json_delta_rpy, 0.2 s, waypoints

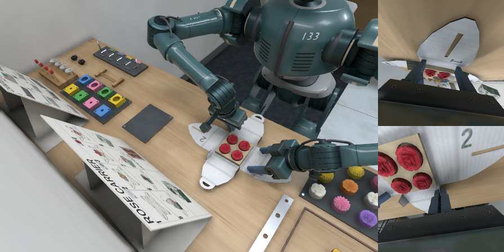R 348 -43 27, -32 0 -95, 2 -100 0, 4. L 406 92 16, 3 -72 -70, 100 4 0, 71. Base. Camera 806 227 659, -45 -47 -76, -64 76 -9

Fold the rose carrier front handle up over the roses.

{"right": {"position": {"x": -1.2, "y": -0.2, "z": 0.7}, "rotation": {"roll": 0.2, "pitch": -4.2, "yaw": 0.0}, "grip": 0.14}, "left": {"position": {"x": -1.8, "y": 0.8, "z": -10.9}, "rotation": {"roll": 1.1, "pitch": 0.5, "yaw": -0.2}}}
